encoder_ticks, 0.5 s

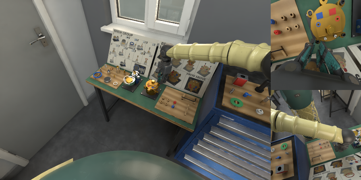R joints 101 2 61 75 110 67 -80, 798 180 839, -1 -1 -100, 57 82 -1, 15. Torso joints 624. Camera 120 36 1471, 60 31 -74, 46 -89 0
3195,2073,2743,2899,3294,2807,1140,15,624

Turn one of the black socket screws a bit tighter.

3213,2070,2749,2902,3305,2815,1186,15,624
